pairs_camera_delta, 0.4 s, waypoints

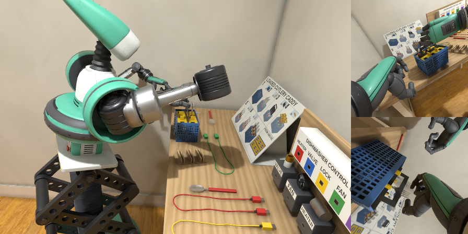R 69 -63 1110, 96 20 18, -9 -41 91, 20, tips 17 22 106, 17 71 108, 6 44 74, -10 41 66, -22 41 58. L -64 -94 1268, 23 97 3, -94 21 27, 19, tips 16 -23 107, 17 -71 108, 6 -43 74, -10 -41 66, -21 -40 59. Base. Camera 583, 7 -90 -43

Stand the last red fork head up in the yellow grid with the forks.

R: position x=+8 y=-65 z=-13 rotation rx=-0.9 ry=-7.4 rz=+9.5 thumb thumb_x=+0 thumb_y=+0 thumb_z=+0 index index_x=+0 index_y=+0 index_z=+0 middle middle_x=+0 middle_y=+0 middle_z=+0 ring ring_x=+0 ring_y=+0 ring_z=+0 little little_x=+1 little_y=-2 little_z=+2 | L: position x=+0 y=+0 z=+0 grip=+1 thumb thumb_x=+0 thumb_y=+0 thumb_z=+0 index index_x=+0 index_y=+0 index_z=+0 middle middle_x=+0 middle_y=+0 middle_z=+0 ring ring_x=+0 ring_y=+0 ring_z=+0 little little_x=+0 little_y=+0 little_z=+0 | base forward=+0 left=+0 turn_left=+0.0
